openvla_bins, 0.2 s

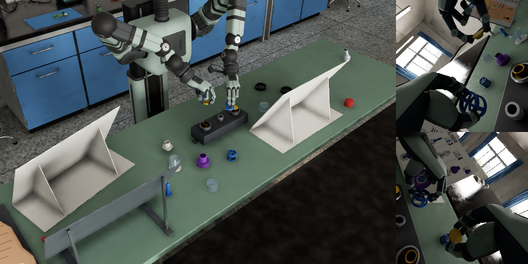R 35 -123 1600, 20 82 54, 90 7 -43, 21, tips 13 21 105, 20 55 105, 5 55 105, -9 36 47. L 135 -125 1685, 3 94 33, -10 -33 94, 31, tips 13 -18 104, 20 -62 106, 6 -61 105, -9 -36 47. Base. Camera 1097, 0 -78 -62

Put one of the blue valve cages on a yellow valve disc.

127 146 152 137 114 146 20 128 128 128 128 128 128 128 128 128 128 128 128 128 128 128 128 128 128 52 128 128 128 128 128 128 128 128 128 128 128 128 128 128 128
